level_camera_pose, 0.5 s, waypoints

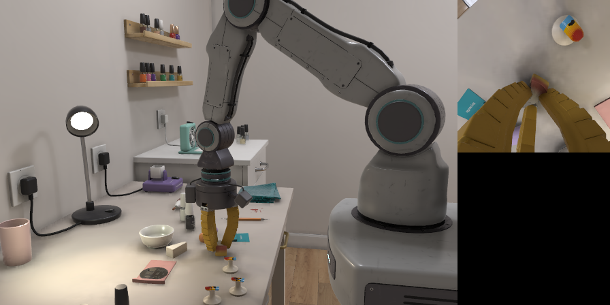R -31 354 835, 0 100 0, -53 0 -84, 12. Camera 370, 0 17 98, 100 2 0
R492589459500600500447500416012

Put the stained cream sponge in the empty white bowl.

R490579460500600500447500416010
